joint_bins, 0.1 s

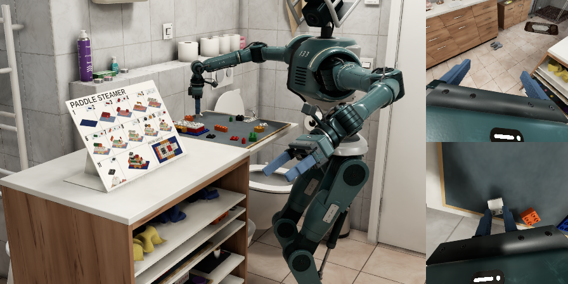R joints 83 65 -96 71 -89 77 11, 493 -490 915, 0 0 -100, 9 100 0, 24. L joints 68 104 -82 56 -32 32 109, 355 837 1098, 82 33 -47, 23 -94 -25, 110. Torso joints 435. Base. Camera 570 1891 1506, -6 -95 -30, -100 6 0

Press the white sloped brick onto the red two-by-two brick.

136 130 123 131 130 130 126 0 129 128 127 128 129 128 127 255 129 128 128 128
